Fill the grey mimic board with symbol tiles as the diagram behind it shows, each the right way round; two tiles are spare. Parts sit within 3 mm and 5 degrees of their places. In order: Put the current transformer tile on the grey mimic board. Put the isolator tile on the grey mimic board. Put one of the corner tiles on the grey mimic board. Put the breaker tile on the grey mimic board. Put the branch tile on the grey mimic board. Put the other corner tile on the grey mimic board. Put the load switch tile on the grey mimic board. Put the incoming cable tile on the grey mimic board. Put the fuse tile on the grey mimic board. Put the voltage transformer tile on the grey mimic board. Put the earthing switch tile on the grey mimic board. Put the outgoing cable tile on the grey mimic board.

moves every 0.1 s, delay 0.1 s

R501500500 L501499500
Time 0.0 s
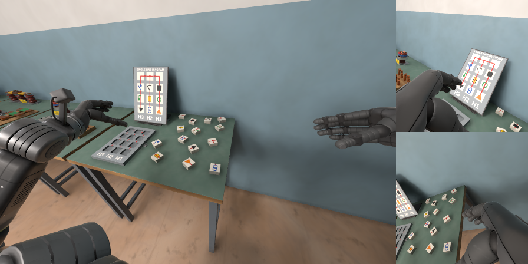C535 R573539308415545528540520589096t515488623i521606624m504606625r487607622l472604602e624575227 L428546355546551572565535433096t515512623i521394624m504394625r487393622l472396602e381583262 E532531

R501496499e502494497 L501496499e505507508
R500488498e503482491 L500488498e512514520
R500478498501500500500e503469487 L500479498501500500500e518513529
R501473499e502464488 L501472499e520505534
R502473500e501465491 L501472500e521499534
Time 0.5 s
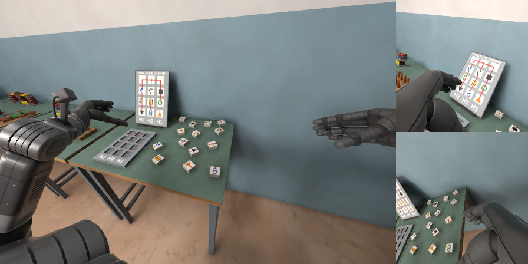C534 R574538310415545528540519590096t515488623i521606624m504606625r487607622l472604602e627571226 L430545357547550573566535433096t515512623i521394624m504394625r487393622l472396602e389594275 E532531

R502476500e500469492 L502475501e521495530
R502481501e500473491 L502480501e522497523
R502489501499500500500e499479491 L502488501499500500500e525502518
R502497501e500489494 Le521506514
hold
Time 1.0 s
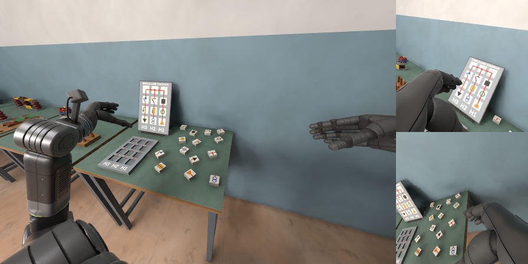C532 R577541314415545528540520589096t515488623i521606624m504606625r487607622l472604602e629570225 L432548361547551572566535433096t515512623i521394624m504394625r487393622l472396602e402604290 E532531

hold
hold
hold
B500501499
R501499499 B500506492
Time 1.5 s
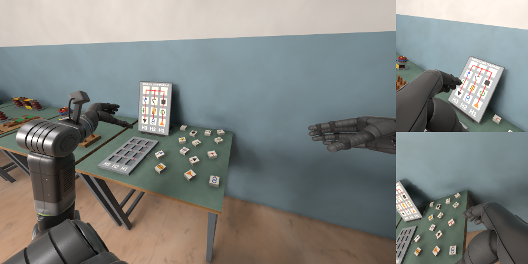C532 R577541314415545528540520589096t515488623i521606624m504606625r487607622l472604602e629569225 L432547361547551572566535433096t515512623i521394624m504394625r487393622l472396602e402605290 E532531

L501499500 B499515478
B499526461
R496499502500500500500 L497501502500500500500 B500537447
B500545436
B500549429
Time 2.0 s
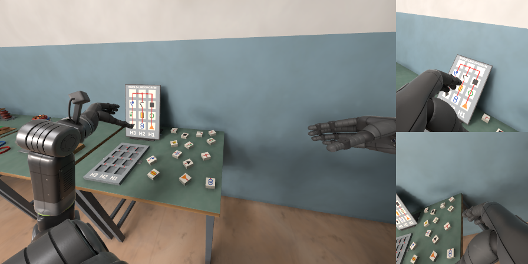C532 R576541314415545528540520589096t515488623i521606624m504606625r487607622l472604602e628570226 L432547361546551572566535433096t515512623i521394624m504394625r487393622l472396602e401605291 E532531

B501549427
B501549429
B500544437
B500537445
B500528458
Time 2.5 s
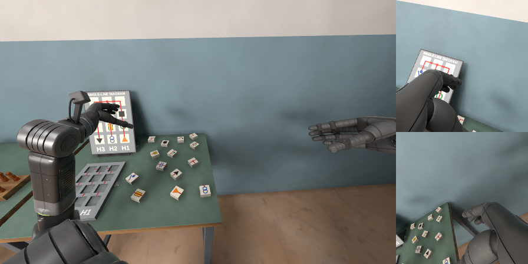C532 R577541314415545528540520589096t515488623i521606624m504606625r487607622l472604602e630570224 L433548361547551572566535433096t515512623i521394624m504394625r487393622l472396602e403604290 E532531

B500518473
hold
hold
hold
hold
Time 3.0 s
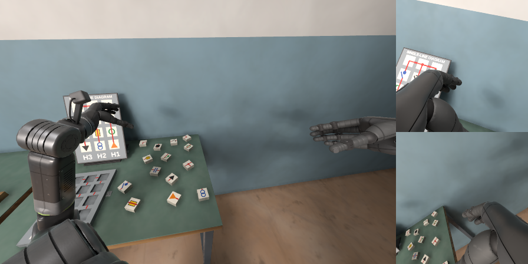C532 R577541314415545528540520589096t515488623i521606624m504606625r487607622l472604602e629570224 L433547361547551572565535433096t515512623i521394624m504394625r487393622l472396602e402604290 E532531

hold
hold
hold
hold
hold
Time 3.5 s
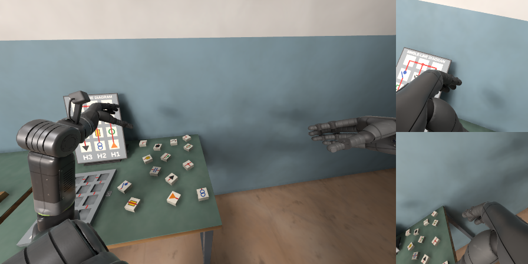C532 R577541314415545528540520589096t515488623i521606624m504606625r487607622l472604602e629570225 L432547361547551572566535433096t515512623i521394624m504394625r487393622l472396602e402604290 E532531

E503501
E521507
E551517
E579526
E590530
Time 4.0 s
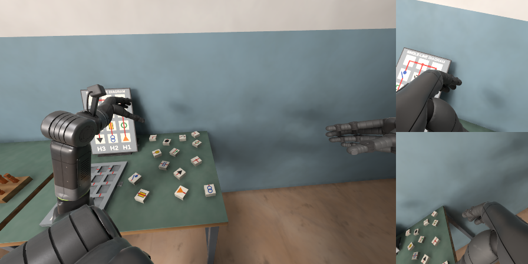C535 R590540302421545541554520582096t515488623i521606624m504606625r487607622l472604602e627568205 L455546372558551564554535423096t515512623i521394624m504394625r487393622l472396602e414603306 E541534

E578526
E550516
hold
hold
hold
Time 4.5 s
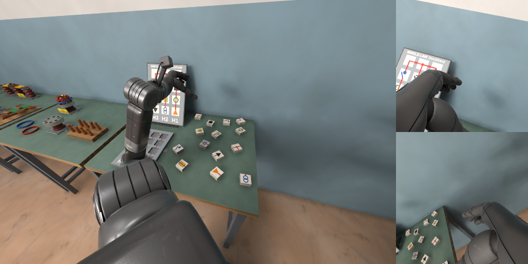C540 R607538277435545561574520564096t515488623i521606624m504606625r487607622l472604602e616567174 L495545381573551546531535412096t515512623i521394624m504394625r487393622l472396602e438602329 E557539

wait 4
Li499500500m500510500r500504501
Li497500500m500534493r500524499l501512505
Li495500500m501555471r501558481l504543504
Li495500500m502548457r502559455l507562480
Lm502526462r503537450l506549456
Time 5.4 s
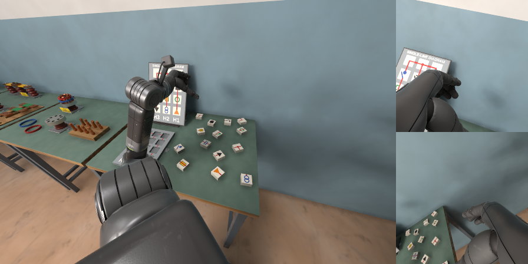C540 R607538277435545561574520564096t515488623i521606624m504606625r487607622l472604602e616567174 L496545381573551546531535412084t515512623i518395624m504430616r487423619l473413608e439602329 E557539

Lm501508480r502511468l503521457
Lm500502493r501501489l500502479
Lm500500495l500500495
Lm500500496r500499496l500499496
hold
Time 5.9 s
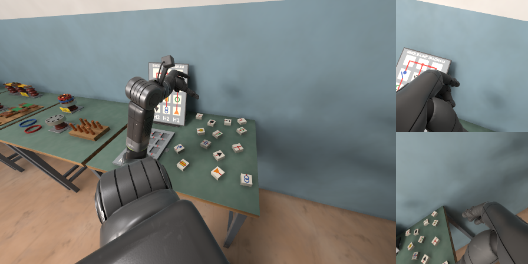C540 R607538277435545561574520564096t515488623i521606624m504606625r487607622l472604602e616567174 L496545381573551546531535412072t515512623i515395624m506456576r490460570l479462563e439602329 E557539

hold
hold
L501500500i500502501
L504502501499500500500t500494502i500512502
L508506502498499501500t500489501i500517501
L516513504497498502500t500489501i500514500
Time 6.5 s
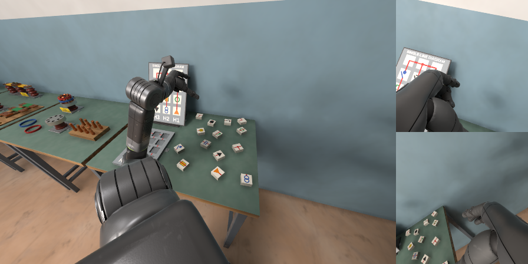C540 R607538277435545561574520564096t515488623i521606624m504606625r487607622l472604602e616567174 L497545381573552545531534411065t515509624i515403626m506457575r490460567l478461560e439602329 E557539

L523520507496498503500t500489500i500509500
L530528510494497504500t500489500
L534534511493497504500t500497500i500506500r500500499
L535538512492496504500t500486500i501518498m500500497r500500497l501500498e501493507
L535539512492496504500t500497500i500499500m500500499r499500500l501500500e503492509
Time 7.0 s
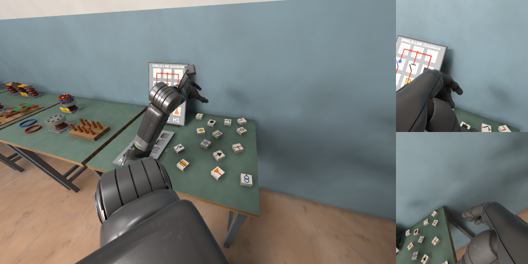C540 R607538277435545561574520564096t515488623i521606624m504606625r487607622l472604602e616567174 L508557385568559544533529410043t515494625i515416626m506457574r490460566l478461560e439600330 E557539

L535539512493496504500i500494500m500500501r500500501e506491512
L535539511493497504500
L535540511492497504500i500497500m500500501
L535539512492497504500
L536540512492497504500
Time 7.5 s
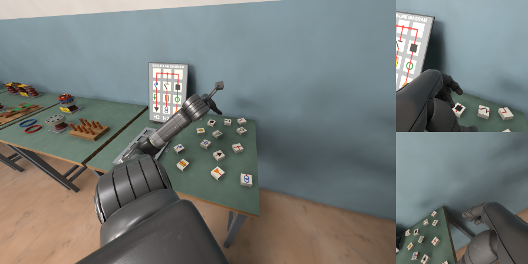C540 R607538277435545561574520564096t515488623i521606624m504606625r487607622l472604602e616567174 L527580392560570539538518409040t515491625i515415625m506457575r490460566l479461559e445597337 E557539

L536540512492497504500
L535540511492496503500
L535539511492496503500
L535539511492497503500e538510502
L534537512493497504500e538507501
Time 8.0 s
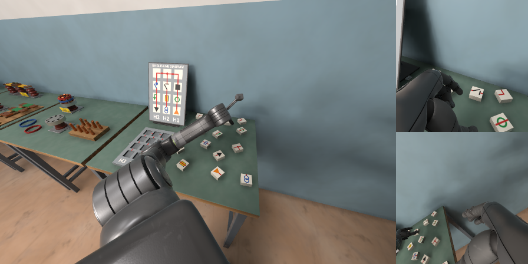C540 R607538277435545561574520564096t515488623i521606624m504606625r487607622l472604602e616567174 L544601398553578532543507410040t515491625i515415625m506457575r490460566l479461559e463601340 E557539

L530531511494497503500e536506500
L527525509494497502500e534504499
L519517506496498501500
L512509503498499501500
hold
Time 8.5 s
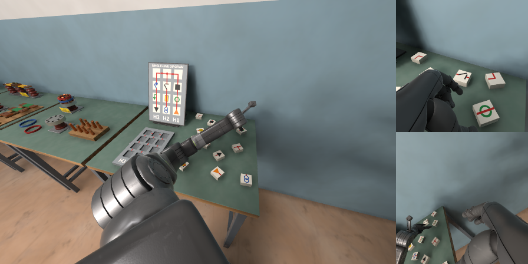C540 R607538277435545561574520564096t515488623i521606624m504606625r487607622l472604602e615567174 L557615403549583526546501411040t515491625i515415625m506457575r490460566l479461559e477603340 E557539

L501500499499500500500
R499499499
hold
hold
hold
hold
